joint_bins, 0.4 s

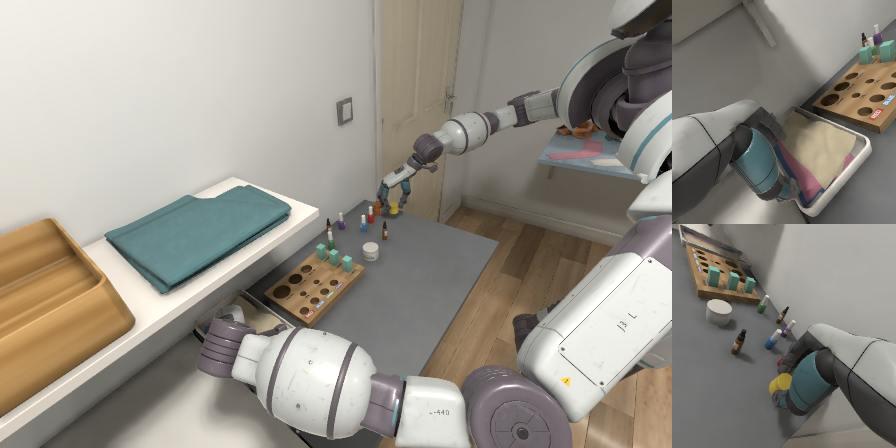R joints 37 70 -35 121 44 -48 32, 601 -339 84, 4 2 -100, 96 29 5, 29, tips 22 32 153, 30 80 154, 6 83 155. L joints 66 39 -29 64 82 -59 -48, 885 377 95, 15 -14 -98, -71 67 -20, 74, tips 21 -10 153, 30 -105 155, 5 -105 154. Torso joints 483. Base. Camera 474 752 755, 27 -78 -57, -96 -27 -9

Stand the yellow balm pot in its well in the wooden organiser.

155 105 126 128 132 93 124 30 128 128 128 128 128 128 128 128 128 128 128 128 128 128 128 128 160 128 128 128 128 128 128 128 128 128 128 128 128 128
